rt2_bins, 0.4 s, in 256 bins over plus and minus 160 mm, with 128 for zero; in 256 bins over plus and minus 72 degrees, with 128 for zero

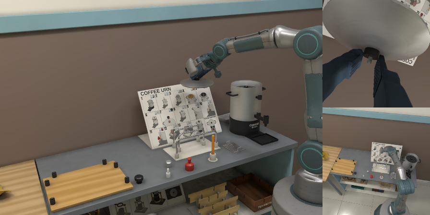R 633 197 1162, 76 18 -62, -23 97 1, 27. Base. Camera -736 950 1550, 87 -37 -33, -40 -92 -4

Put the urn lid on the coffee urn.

0 124 52 128 128 128 114 255 128 128 128
